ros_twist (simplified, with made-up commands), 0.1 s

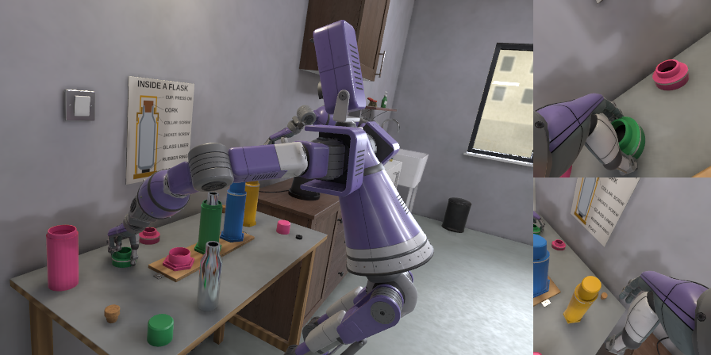R 447 -240 296, 0 0 -100, 96 29 0, 70, tips 15 4 124, 23 89 126, 6 89 126, -10 40 66. L 575 415 18, 0 0 -100, -100 0 0, 65, tips 15 -8 125, 24 -88 125, 6 -88 125, -10 -40 63. Base. Camera -246 1052 571, 47 -85 -24, -85 -51 13

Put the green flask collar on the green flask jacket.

right_twist: {linear: {x: 0.000, y: 0.000, z: 0.000}, angular: {x: 0.00, y: 0.00, z: 0.00}}
right_gripper: {position: 0.069}
right_thumb: {thumb_x: 0.000, thumb_y: 0.000, thumb_z: 0.000}
right_index: {index_x: 0.000, index_y: 0.000, index_z: 0.000}
right_middle: {middle_x: 0.000, middle_y: 0.000, middle_z: 0.000}
right_ring: {ring_x: 0.000, ring_y: 0.000, ring_z: 0.000}
left_twist: {linear: {x: 0.000, y: 0.000, z: 0.015}, angular: {x: 0.00, y: 0.00, z: 0.00}}
left_gripper: {position: 0.050}
left_thumb: {thumb_x: 0.000, thumb_y: 0.000, thumb_z: 0.000}
left_index: {index_x: 0.000, index_y: 0.000, index_z: 0.000}
left_middle: {middle_x: -0.001, middle_y: 0.010, middle_z: 0.000}
left_ring: {ring_x: 0.000, ring_y: 0.000, ring_z: 0.000}
cmd_vel: {linear: {x: 0.000, y: 0.000}, angular: {z: 0.00}}
